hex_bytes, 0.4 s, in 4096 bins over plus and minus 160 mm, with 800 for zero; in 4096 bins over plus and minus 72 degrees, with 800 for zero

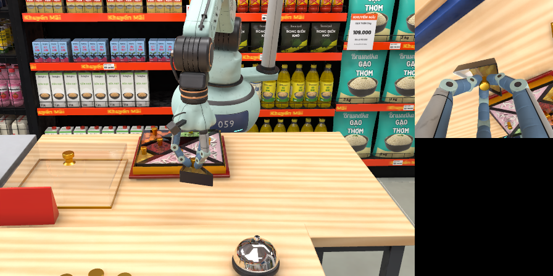R -27 470 933, 0 100 -1, -53 1 85, 8, tips 0 -12 146, 12 7 146, -10 5 146. Base. Camera 1414, 0 40 92, 100 0 0

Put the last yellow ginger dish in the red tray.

6D4AD57088047FC6A4FFF800800800800800800800800800800800800
